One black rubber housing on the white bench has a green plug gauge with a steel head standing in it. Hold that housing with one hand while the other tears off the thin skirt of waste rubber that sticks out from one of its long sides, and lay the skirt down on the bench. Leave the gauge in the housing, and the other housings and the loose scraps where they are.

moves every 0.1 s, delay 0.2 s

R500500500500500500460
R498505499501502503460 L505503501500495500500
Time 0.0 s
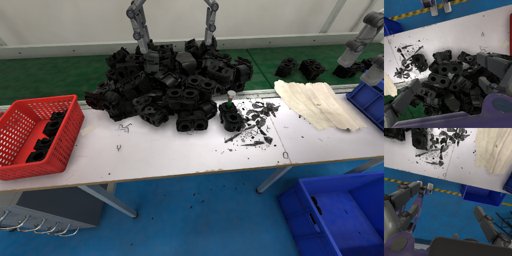C552 R586537310500600500600500509128e633505246 L491540341500600500400500491128e420492298

R494513498502504508460 L513509503500488500500
R492518497502505512500e507506480 L519512504500483500500
R491520498503506513460e508510478 L521513504500482500500
R491520498503506513460e507510478 L520513505500482500500
R491520497503506513460e507512477 L519513505500482500500
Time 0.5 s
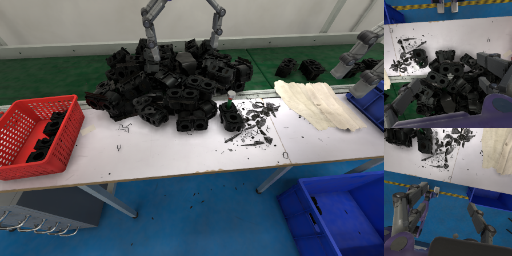C552 R583543309488599503599512503092e635507241 L497543342500600500404500472128e423493300

R491520497503506513460 L520513504501482500500
R492520497503506513460 L520514504501482500500
R492520497503506513460 L519514504500482500500
R492520498503506513468 L518514504500482500500
R492520498503506513500 L518515504500483499500
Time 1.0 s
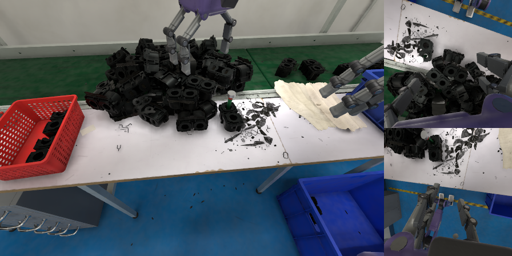C552 R578554307466593511593535493048e638512229 L508551345500600500420500440128e433494303

R492520498503506513500 L518515504501483499500
R492520498503506513500 L518515504501482500500e516502503
R493519498503506513500 L518515504500482500500e518502503
R494519497503506513500 L517516504500482500500e517504503
R493520498503506513500 L517517504500482500500
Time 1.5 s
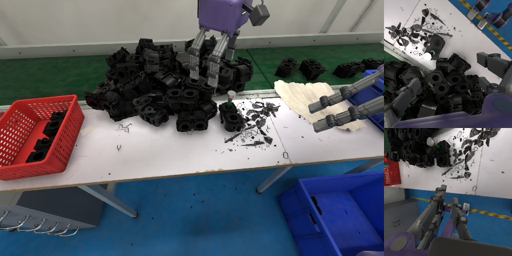C552 R574566306446582521581557486020e640517217 L518559347500600500445500417128e443497306

R492520498503506513500 L517517504500483500500
R493520498502506512500e500512485 L517517504501483500500
R494520498502506512500e500512485 L516518503501482500500
R493520498503506513500e499517488 L515517503500482499500
R493520498503506513500 L514518504500482499500
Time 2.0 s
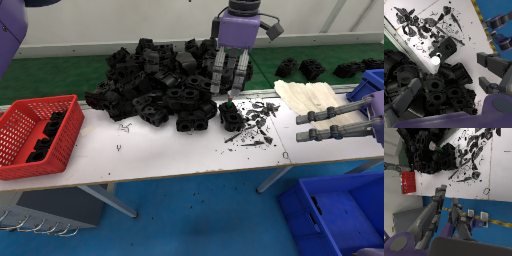C552 R570576305431566531563575481020e640523208 L527568349499600500476500403128e453500308

R494520498503506512500 L513519503501482500500
R495519498503506512500 L513519503501483500500
R495517498502505511500 L513519502500484500500
R496512498501504507500 L509514502500488500500
L504506501
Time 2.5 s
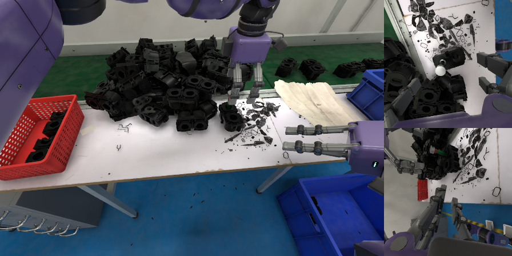C552 R566587304422546543541589479020e639536201 L535578351500600500510500401128e461505309

L500501500
R500500500500500500500 L499500500
L500500501500500500500
hold
hold
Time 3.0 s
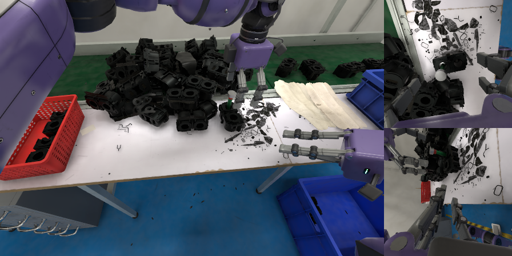C552 R565589304421542545537591479020e638541198 L536581351500600500518500402128e464507310

L500508497
L500522495
L500533495500499500500
L501537497e501515503
L500534499e502514502
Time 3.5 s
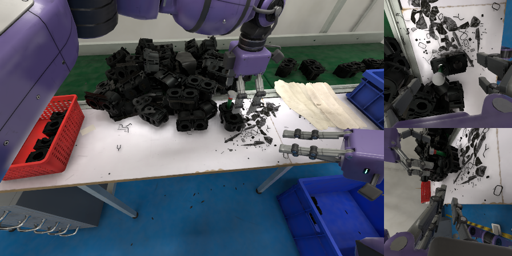C552 R565589304421542545537591479020e638541199 L536587350500600500518500402128e464509310

L500527499
L500522499
L501517500
L500511501
L499505500
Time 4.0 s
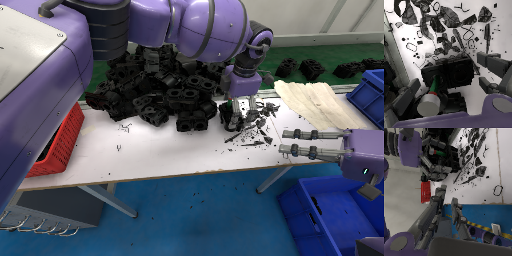C552 R565590304421542545537591479020e638541199 L537603349500600500519500402128e465517311

hold
L500500500500500499462
hold
L500500500500500500500
hold
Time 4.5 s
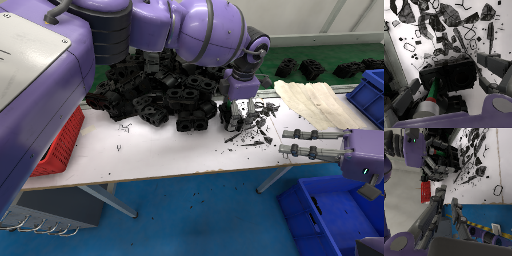C552 R565590304421542545537591479020e638541199 L536605349500600500519500402128e465519312

hold
hold
hold
hold
R498502500501500501500 L500494499
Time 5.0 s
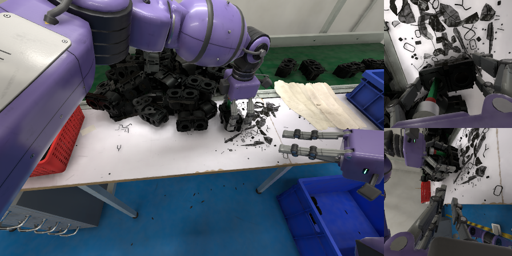C552 R565590304421542545537591479020e638541199 L536605349500600500519500402115e465519312

R495504501501500502500 L501488496500501500500
R494505502501500503500 L502483491500504500500
R494505501502499502500 L503482485500507500500
R494504501502499502500 L504485482500511500500
R493503502501500502500 L503489481500514500500
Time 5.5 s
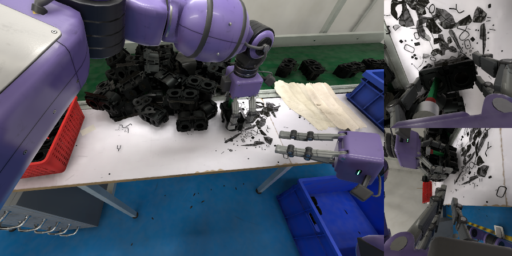C552 R563591305420539545534592481020e638545199 L537601346500600500515500401115e464516311

R494503503501500502500 L503493480500514500500
R494502502501500502500 L504494480500514500500
R494502502501500502500 L504494479500514501500
R494501502501500502500 L504495479500514501500
R495501502501500502500e497514499 L504496479500514500500
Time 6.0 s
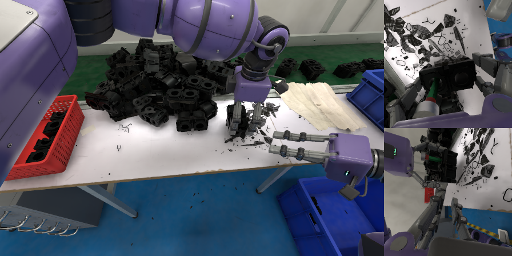C552 R560593306418535546530594483020e637550200 L539597336500600500489500401115e461512311

R496501502501500502500e496517497 L503497479499514500500
R496500502501500502500 L503497479500514500500e502495499
R496500502 L504498480500514500500e502493498
R496500502501500501500 L504498482500513500500
R497499502501500501500 L503499484499511500500
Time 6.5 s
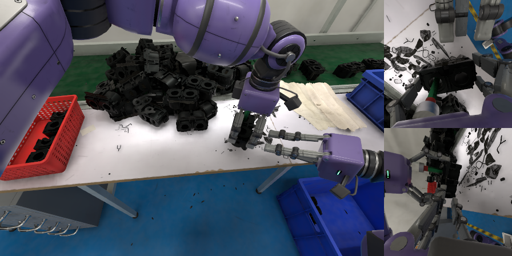C552 R557593307417531546527595485020e636557201 L541595324500600500462500407115e461509310

R498499501 L502498491
L500499497500502500500
hold
hold
R494500503
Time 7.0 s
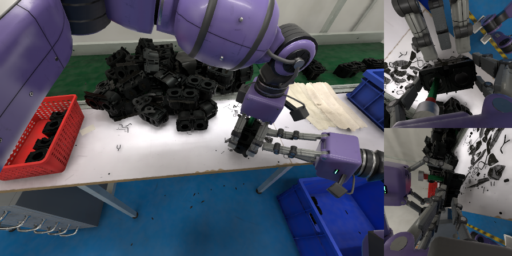C552 R556593308417529547526596486020e636558201 L542595319500600500450500413115e462508310

R488501505500501501500
R487501506
R491500505
R495499503
R497500501
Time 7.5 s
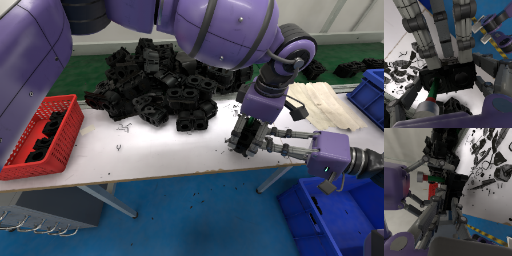C552 R552593310417529547525596486020e636558205 L542595319500600500451500413115e462508310

hold
hold
R500499500500500500480
hold
hold
hold
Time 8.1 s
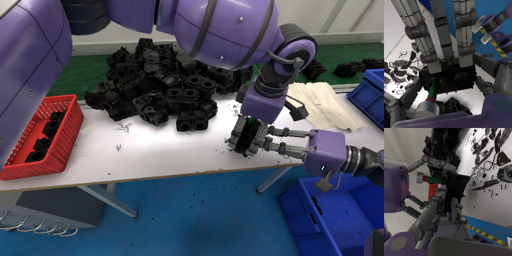C552 R551593311417529547525596485020e637558206 L542595319500600500451500413115e462508310

hold
hold
hold
hold
R502500498
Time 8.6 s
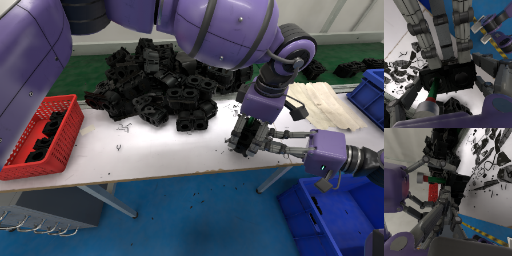C552 R551593311417529547525596485002e637558206 L542595319500600500451500413115e462508310

R505499497
R508497495
R510496494
R513495492
R515495492e498494485
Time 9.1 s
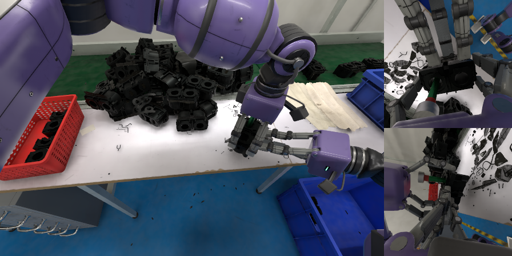C552 R553592309417529547525596485002e636558203 L542595319500600500451500413115e462508310

R510497494e499494490
R503499498e499500497
hold
hold
R511500503498497493500 L499497507501494500500
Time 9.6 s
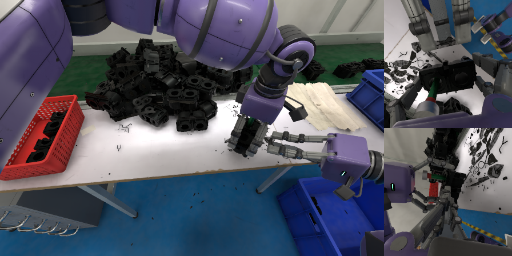C552 R558591306417529547525596485002e635557199 L542595319500600500451500413115e462508310

R522501506496494486500 L498497514501488500500
R526504511494493483500 L497498518500486499500
R525506514494493483500 L496499519500486499500
R524507515494493483500 L496498519500486500500
R524508515494494483500e504464536 L496498518501486500500
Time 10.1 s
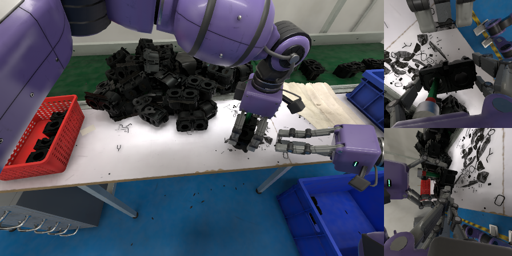C552 R566592309420544540541590483002e639546206 L541595324500600500464500407115e461508310

R524509516494494483500 L497499518501486500500
R523511516494493483500 L496499518501486500500
R522513516494493483500 L497499518500486500500
R521515515494493483500 L497499518500486500500
R519517514495493483500 L497499518501486500500
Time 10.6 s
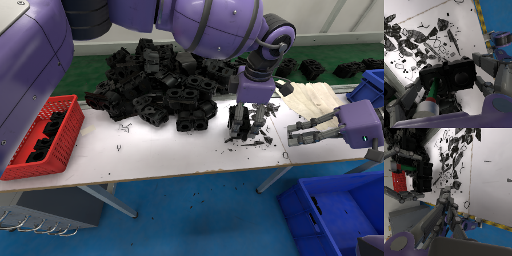C552 R579596317434571523569570481002e641529225 L539595334500600500490500400115e461510310

R517518512495494484500 L497500518501487500500
R512517509496496488500 L496503519501489500500
R508517505498497492500 L496506519501492500500
R505515503 L498510515501496500500
R503511501 L499513510
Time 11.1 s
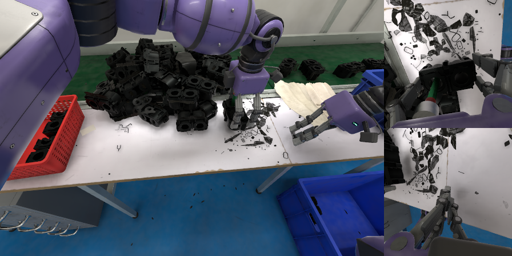C552 R588605324454589508587546484002e637518244 L537596344500600500515500401115e463512311

R501506500 L499513505
L499510501
L500508499
L500506499
L500503500
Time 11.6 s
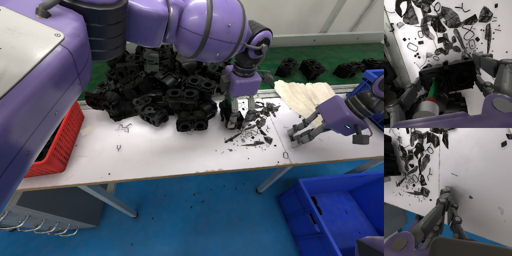C552 R590610325457590508589543485002e635516248 L536603349500600501519500402115e464517311

hold
hold
R500500500500500500510 L500499500500500500513
R500500500500500500507
hold
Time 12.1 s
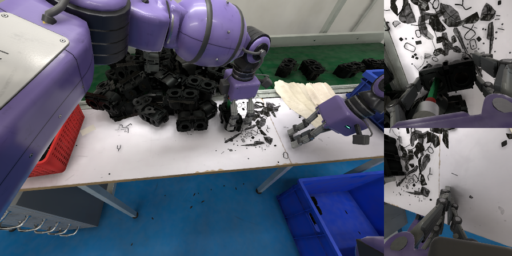C552 R590610325457590508589544485002e636516248 L536605349500600500519500402115e464519312

hold
L500500500
hold
R500499500500500500513 L500499500
R503492499 L500491500
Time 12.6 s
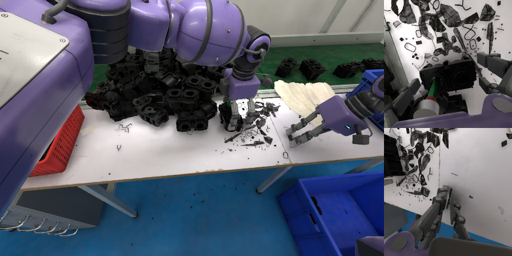C552 R590610325457590508589543485013e636516248 L536605349500600500519500402128e464519312

R506484499500500500540 L500480500
R508474499500500500540e502503493 L500469499e498480497
R509465498500500500540e505505484 L500461499e499476495
R509457498500500500540 L498455498
R508453499500500500540 L497452496
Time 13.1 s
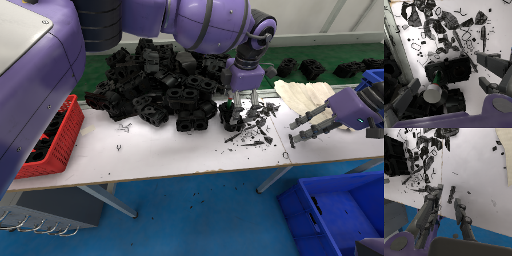C552 R593602325457590507589543485045e637517244 L537594349500600501519501402128e464514311

R506457499499500500540 L492456488
R504464500499500500540 L487463481
R501478500500500500523 L484476476
L483487476
R500500500 L489496485
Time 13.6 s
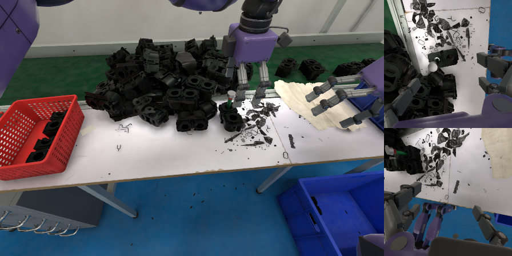C552 R596580324457590508589543485128e639521237 L532572343501600501518501402128e457500308

L496500495
hold
hold
R500500500
hold
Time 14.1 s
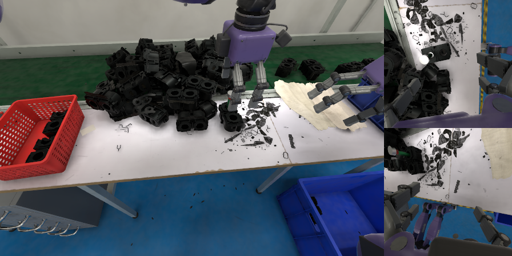C552 R596579324457590508589543485128e639521237 L528570338500600501519501402128e450496306

hold
hold
hold
hold
hold
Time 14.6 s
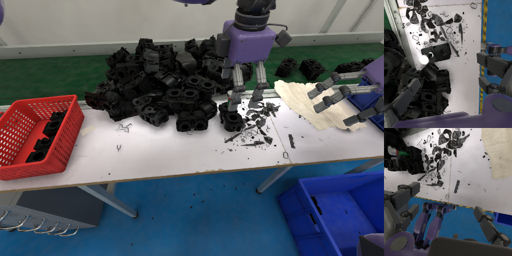C552 R596579324457590508589543485128e639521237 L528570338500600500519500402128e451496306

hold
hold
hold
hold
hold
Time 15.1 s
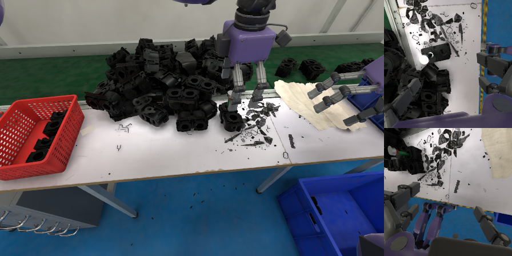C552 R596579324457590508589543485128e639521237 L528570338500600500519500402128e451496307

done
